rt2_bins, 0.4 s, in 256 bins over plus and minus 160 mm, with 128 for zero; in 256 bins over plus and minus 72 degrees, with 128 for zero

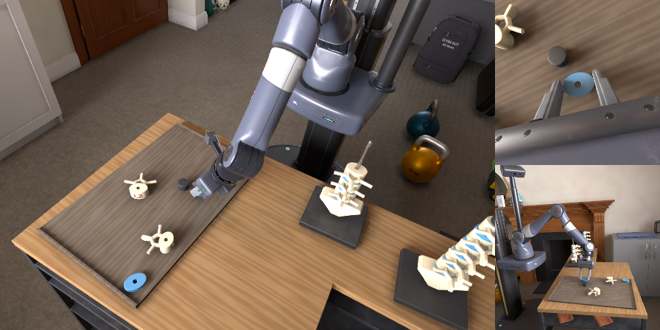R 574 -62 36, -2 -53 -85, -100 5 0, 46. Base. Camera 988 310 716, -59 -35 -73, -59 80 9

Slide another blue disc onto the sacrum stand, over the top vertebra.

0 110 157 188 128 127 113 172 128 128 128
